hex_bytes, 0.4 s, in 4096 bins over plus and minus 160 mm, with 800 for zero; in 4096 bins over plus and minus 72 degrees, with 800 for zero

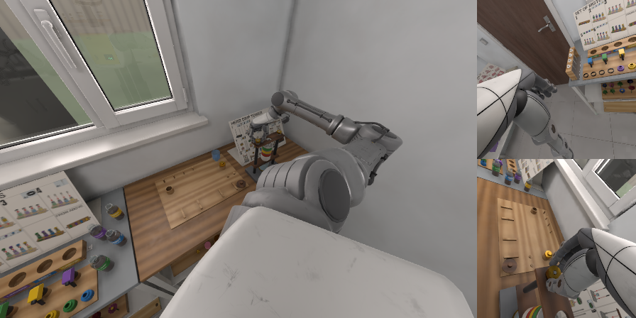R 99 495 650, 1 100 -1, -99 1 13, 19, tips 16 32 134, 25 69 135, 7 67 135, -11 45 63. L -572 402 -387, 0 100 0, 91 0 -41, 104, tips 9 10 133, 25 -112 135, 6 -113 135, -11 -113 131. Base. Head -66 44. Camera 774, 0 70 72, 100 0 0

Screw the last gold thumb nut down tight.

8027F67F27FD806AF8F0980278382280683F81380282E8158008008007FC804800800800800000800800800800800800800800800800800800800800800800800
